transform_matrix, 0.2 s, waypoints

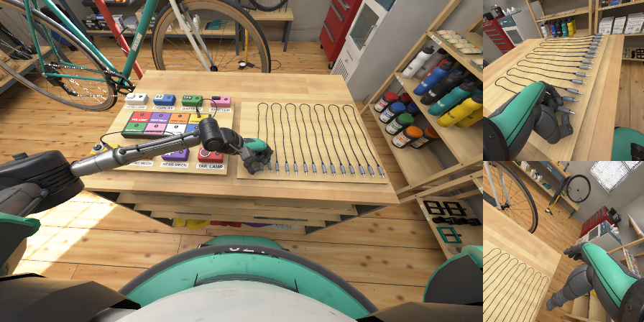R 572 -300 431, 0 0 -100, 100 0 0, 96, tips 15 -12 123, 21 106 124, 4 106 125, -13 107 122, -28 104 102. L 376 -46 5, -26 -27 -93, -70 71 0, 10, tips 18 -29 106, 18 -65 108, 6 -43 74, -10 -40 66, -21 -39 59. Base. Head 3 53. Camera 120 4 473, 51 3 -86, 5 -100 -1
right matrix: -0.002 1.000 -0.003 0.572 1.000 0.002 -0.002 -0.300 -0.002 -0.003 -1.000 0.431; gripper: 0.096; thumb: 0.015 -0.012 0.123; index: 0.021 0.106 0.124; middle: 0.004 0.106 0.125; ring: -0.013 0.107 0.122; little: -0.028 0.104 0.102
left matrix: -0.662 -0.702 -0.264 0.376 -0.649 0.713 -0.266 -0.046 0.374 -0.005 -0.927 0.005; gripper: 0.010; thumb: 0.018 -0.029 0.106; index: 0.018 -0.065 0.108; middle: 0.006 -0.043 0.074; ring: -0.010 -0.040 0.066; little: -0.021 -0.039 0.059
base: 0.000 0.000 0.000
head: 0.051 0.920

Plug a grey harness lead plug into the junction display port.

right matrix: -0.002 1.000 -0.003 0.572 1.000 0.002 -0.002 -0.300 -0.002 -0.003 -1.000 0.430
left matrix: -0.662 -0.700 -0.266 0.376 -0.649 0.714 -0.263 -0.045 0.374 -0.001 -0.927 0.002; thumb: 0.017 -0.030 0.106; index: 0.018 -0.064 0.108
